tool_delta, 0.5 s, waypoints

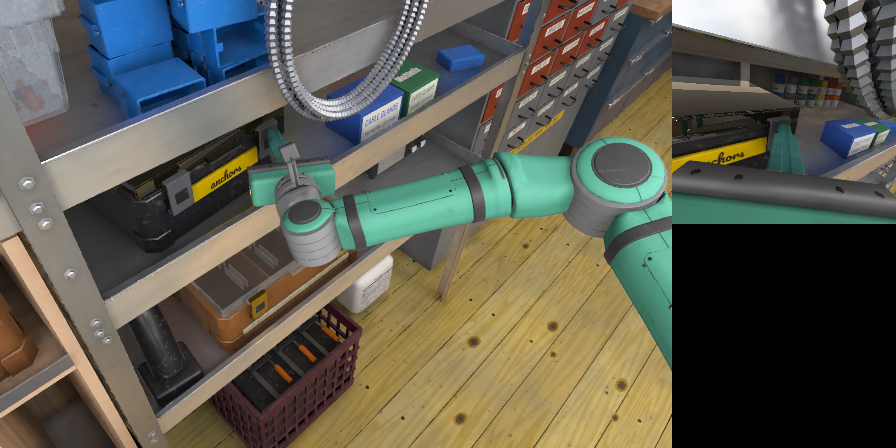R -78 541 739, -27 14 95, 96 0 27, 0. Camera 660, 4 71 70, 100 -6 0

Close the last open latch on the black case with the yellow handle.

R501495507500500500500
